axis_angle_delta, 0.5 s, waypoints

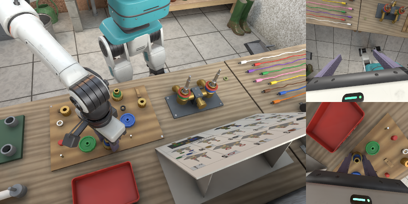R 533 -427 874, 0 0 -100, -95 -32 0, 42. L 341 228 1179, 0 0 -100, 0 -100 0, 128. Base. Camera 771 -459 1429, -43 36 -83, 57 82 6

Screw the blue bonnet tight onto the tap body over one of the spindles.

right position: -0.3 1.4 4.0; rotation: 0.00 0.01 1.00 6.3; gripper: 3.2
left position: 0.0 0.1 0.0; rotation: 0.67 -0.74 -0.10 0.1
base: 0.0 0.0 0.0
